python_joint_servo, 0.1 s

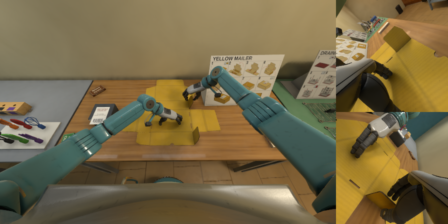R joints 63 15 -48 38 82 -67 -84, 606 -146 59, 14 0 -99, 8 100 1, 31, tips 15 24 124, 21 70 125, 4 70 125. L joints 43 14 -55 78 61 -61 -45, 453 -13 15, 4 -2 -100, -8 100 -2, 96, tips 15 10 122, 21 -103 125, 4 -103 125. Torso joints 348. Base. Head 0 55. Camera 125 0 593, 58 0 -82, 0 -100 0
right.servo_j([1.102, 0.260, -0.831, 0.669, 1.435, -1.171, -1.464])
right.gripper.move(0.031)
right.move_thumb(0.015, 0.024, 0.124)
right.move_index(0.021, 0.070, 0.125)
right.move_middle(0.004, 0.070, 0.125)
left.servo_j([0.751, 0.237, -0.960, 1.366, 1.070, -1.071, -0.778])
left.gripper.move(0.096)
left.move_thumb(0.015, 0.010, 0.122)
left.move_index(0.021, -0.103, 0.125)
left.move_middle(0.004, -0.103, 0.125)
torso.move(0.348)
base.move(0.000, 0.000, 0.000)
head.move(-0.001, 0.956)

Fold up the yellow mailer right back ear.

right.servo_j([1.108, 0.253, -0.830, 0.649, 1.437, -1.172, -1.474])
right.gripper.move(0.022)
right.move_thumb(0.015, 0.028, 0.124)
right.move_index(0.021, 0.066, 0.125)
right.move_middle(0.004, 0.066, 0.125)
left.servo_j([0.744, 0.231, -0.967, 1.334, 1.063, -1.062, -0.788])
left.gripper.move(0.083)
left.move_thumb(0.017, 0.004, 0.123)
left.move_middle(0.002, -0.098, 0.126)
base.move(0.000, 0.000, 0.001)
